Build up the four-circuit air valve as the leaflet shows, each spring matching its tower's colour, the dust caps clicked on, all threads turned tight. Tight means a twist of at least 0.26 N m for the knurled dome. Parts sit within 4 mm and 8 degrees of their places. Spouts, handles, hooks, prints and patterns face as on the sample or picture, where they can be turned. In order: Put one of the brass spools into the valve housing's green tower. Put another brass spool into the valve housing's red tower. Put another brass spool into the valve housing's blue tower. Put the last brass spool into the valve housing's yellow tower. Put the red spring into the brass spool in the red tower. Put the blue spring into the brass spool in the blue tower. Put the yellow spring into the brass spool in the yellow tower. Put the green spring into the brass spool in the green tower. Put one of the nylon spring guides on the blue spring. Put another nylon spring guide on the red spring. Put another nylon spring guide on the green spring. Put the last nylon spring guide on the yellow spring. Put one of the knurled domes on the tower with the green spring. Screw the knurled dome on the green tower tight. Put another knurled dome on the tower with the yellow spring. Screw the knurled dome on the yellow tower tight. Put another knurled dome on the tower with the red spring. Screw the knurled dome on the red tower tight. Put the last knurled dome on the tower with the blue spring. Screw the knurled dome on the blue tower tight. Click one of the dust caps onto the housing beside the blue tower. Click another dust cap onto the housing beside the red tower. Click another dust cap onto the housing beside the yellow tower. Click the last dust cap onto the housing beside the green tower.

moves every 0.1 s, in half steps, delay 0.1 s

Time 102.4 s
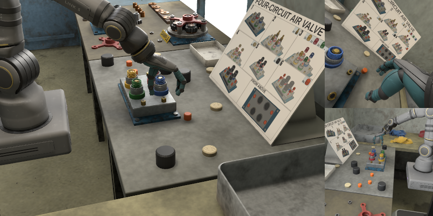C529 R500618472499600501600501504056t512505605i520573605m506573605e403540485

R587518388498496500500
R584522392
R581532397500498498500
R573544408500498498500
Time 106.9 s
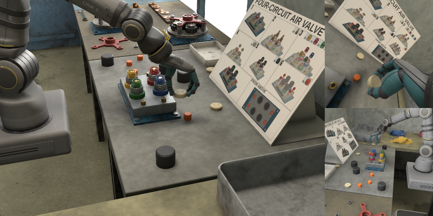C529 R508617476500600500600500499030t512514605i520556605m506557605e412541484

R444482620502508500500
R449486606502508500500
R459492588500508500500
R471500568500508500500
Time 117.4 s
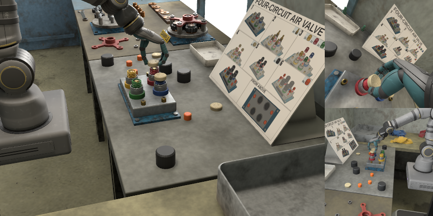C529 R491616521500600500600500491030t513516604i520559605m505558605e398540489

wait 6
R502502498
hold
hold
R502500500
hold
hold
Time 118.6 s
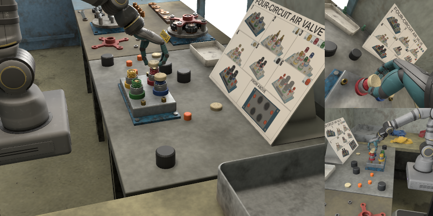C529 R491616521500600500600500491030t513516604i520559605m505558605e399540489

hold
R502504498
R502506498
R502510498
R502512498
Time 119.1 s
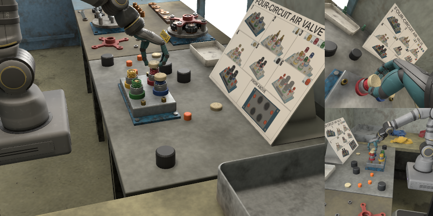C529 R491616521500600500600500491030t513516604i520559605m505558605e399540489

R502512498
R502512498
R502512498
hold
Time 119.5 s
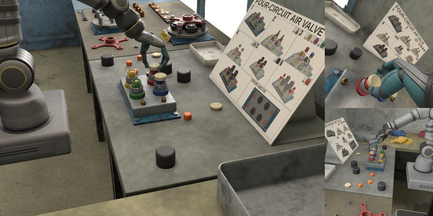C529 R491619521500600500600500491030t513516604i520559605m505558605e400540489

hold
R500502500
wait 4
R502500498500498500500t500506499i500497499m500497499
R502498498500496500500t500501500i500499500m500499500
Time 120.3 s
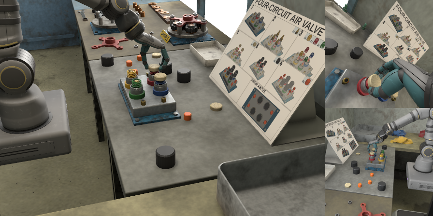C529 R491619521500600500600500491030t513516604i520558605m505558605e400540489

Rt500499500i500501500m500501500
Rt500499500i500502500m500502500
Rt500498500i500503500m500502500
Rt500498500i500503500m500503500
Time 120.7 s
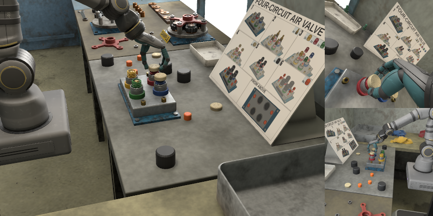C529 R491619521500600500600500493034t512514604i520560605m505560605e400540489

Rt500495500i500507500m500507500
Rt500498500
R500498500m500505500
R500490500t501495500i500507500m500508500
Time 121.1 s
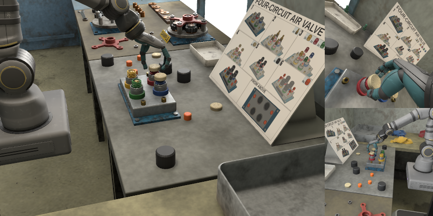C529 R491619521500600500600500493043t512510604i520567605m505567605e400540489

R505480497
R516468491
R537466479500496500500t500498500
R564474464500492500500
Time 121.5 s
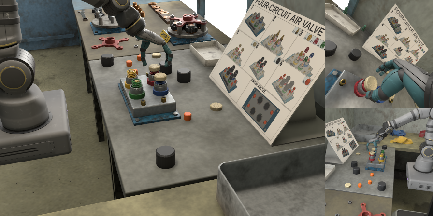C529 R492616521500600500600500493054t513506604i520573605m505573605e399540489

R589490450500486500500
R609504440500480500500
R619518433500476500500
R623526430500472498500e605528482
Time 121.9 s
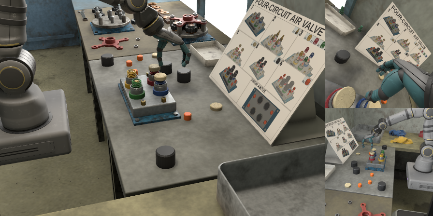C529 R507614513499600500600501502055t513505604i520573605m505574605e408541489

R622534430500472498500
R615546433500470498500
R601560440500470498500
R580574454500470498500
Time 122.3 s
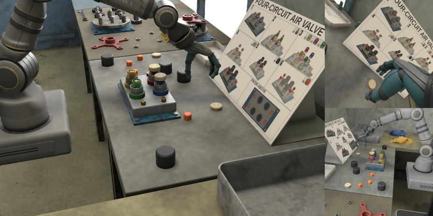C529 R527620501499600500598501518055t513505604i520573605m505574605e426547486

R555576468500474498500
R532566484500478498500
R514550490500484498500
R505530497
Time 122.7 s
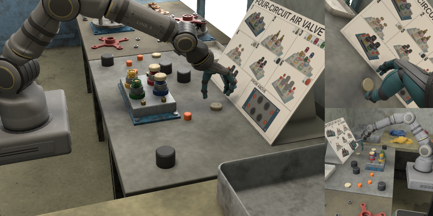C529 R536632496500600500594500533055t513505604i520573605m505574605e439556478

R502516500
R500506500
hold
hold
